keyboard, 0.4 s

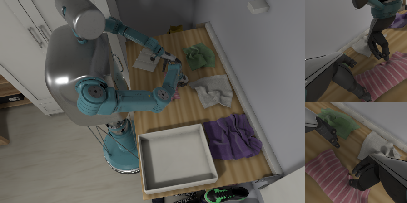R 45 1090 824, -41 90 14, 91 39 15, 18, tips 15 31 124, 21 63 125, 4 63 125. L 15 1063 934, 6 98 -20, -100 5 -2, 94, tips 15 8 124, 22 -102 125, 5 -101 126. Base. Camera 1915, -9 84 54, 99 11 0

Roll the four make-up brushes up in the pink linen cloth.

R> a20 r2 s2 k4 j4 z19 thumb -1 -12 0 index 0 11 0 middle 0 11 0
